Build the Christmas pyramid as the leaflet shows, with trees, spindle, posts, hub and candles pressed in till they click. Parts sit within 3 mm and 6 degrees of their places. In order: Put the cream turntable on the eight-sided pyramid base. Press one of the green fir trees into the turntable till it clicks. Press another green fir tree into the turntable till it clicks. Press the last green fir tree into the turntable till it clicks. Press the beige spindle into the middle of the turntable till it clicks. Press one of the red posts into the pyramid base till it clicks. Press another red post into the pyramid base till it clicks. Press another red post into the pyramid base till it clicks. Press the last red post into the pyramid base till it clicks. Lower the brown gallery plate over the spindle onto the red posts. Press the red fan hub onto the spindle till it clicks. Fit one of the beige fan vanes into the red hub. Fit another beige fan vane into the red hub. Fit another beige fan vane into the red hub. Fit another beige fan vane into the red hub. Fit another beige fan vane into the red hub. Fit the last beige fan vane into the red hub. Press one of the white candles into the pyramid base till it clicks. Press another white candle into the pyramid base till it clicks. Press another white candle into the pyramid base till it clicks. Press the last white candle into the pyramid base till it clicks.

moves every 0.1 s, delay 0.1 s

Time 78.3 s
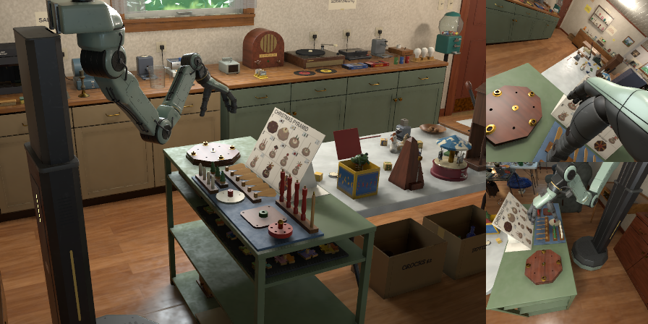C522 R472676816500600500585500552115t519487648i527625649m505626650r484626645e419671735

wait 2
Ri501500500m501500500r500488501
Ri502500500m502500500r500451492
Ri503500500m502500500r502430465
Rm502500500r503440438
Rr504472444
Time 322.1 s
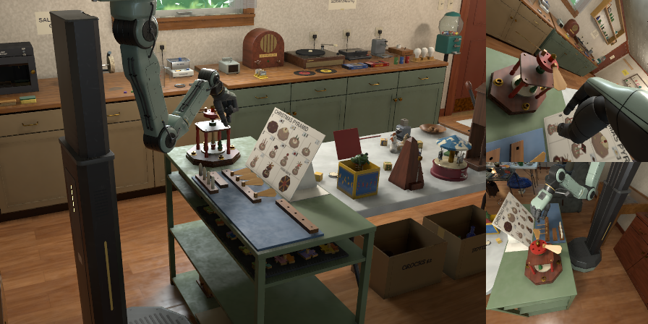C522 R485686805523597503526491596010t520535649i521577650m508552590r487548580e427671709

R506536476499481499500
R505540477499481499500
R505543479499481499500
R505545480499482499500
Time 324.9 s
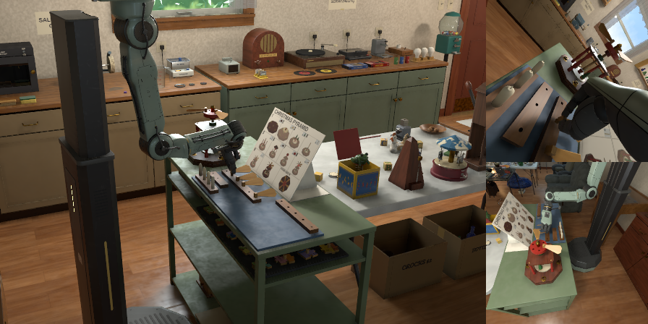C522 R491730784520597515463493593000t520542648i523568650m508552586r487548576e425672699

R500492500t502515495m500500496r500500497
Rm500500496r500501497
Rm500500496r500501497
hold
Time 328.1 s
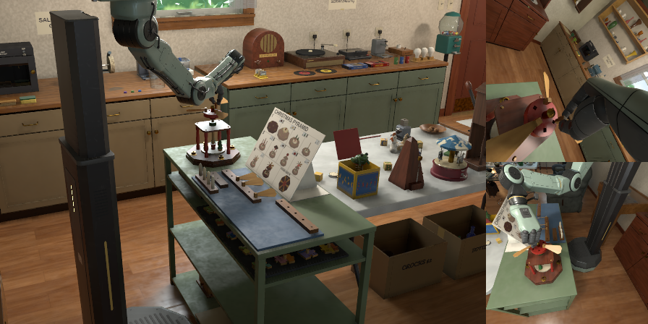C522 R469678860510596526416494554000t519542648i522567650m508554576r487551568e451639758

hold
hold
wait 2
R500501500500499500500
R500503500500498500500
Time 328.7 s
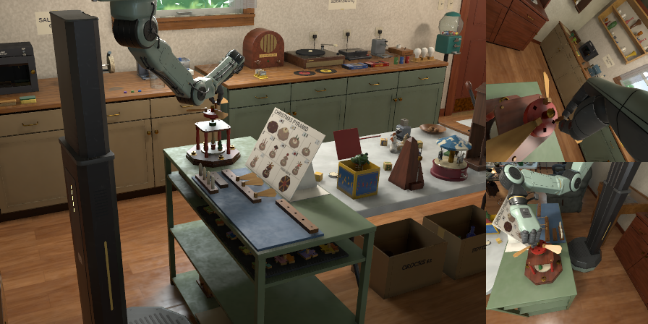C522 R469678860510596527416494554000t519542648i522567650m508554576r487551568e451640758

R500504500
R500505500
R500506500
R500506500
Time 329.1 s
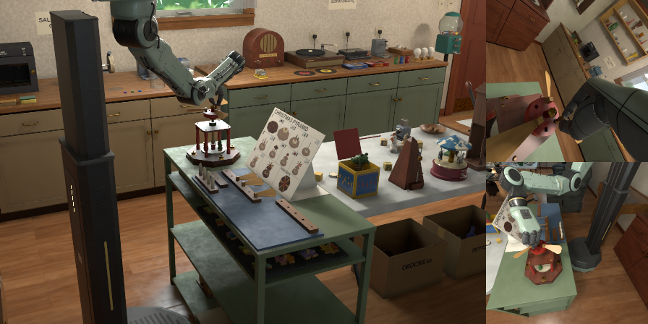C522 R469679860510596527415494552000t519542648i522567650m508554576r487551568e452639758

R500505500
R500505500
R500505500
R500504500
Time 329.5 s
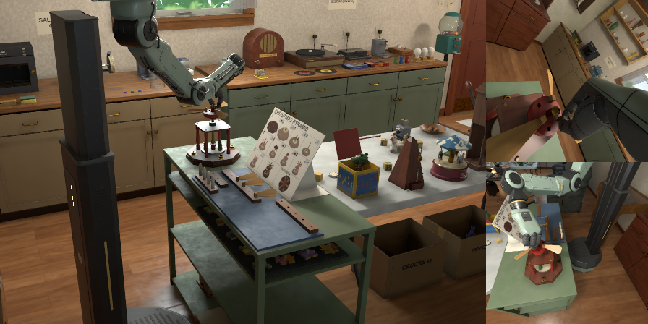C522 R469682860510596527415494552000t519542648i522567650m508554576r487551568e451640758

hold
Rt503516495
hold
Rt503513496i502487496
Rt501506498i501495498
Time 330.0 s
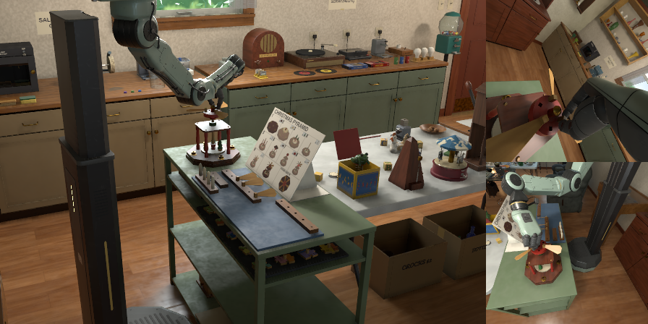C522 R469683860510596527415494552000t520542648i522567650m508554576r487551568e451640758

Rt500499500i500500499
Ri500501500
Rt500499500
Ri500501500
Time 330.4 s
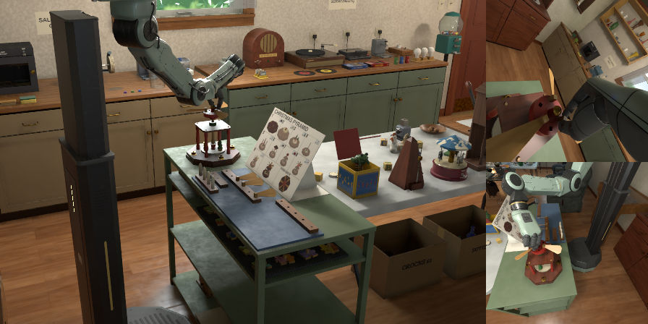C522 R469683860510596527415494552002t519541648i522569650m508554576r487551568e451640758

Rt500498500i500502500
Rt500496500i499504500
Ri499503500
Rt500498500i499503500m500501504r500498505
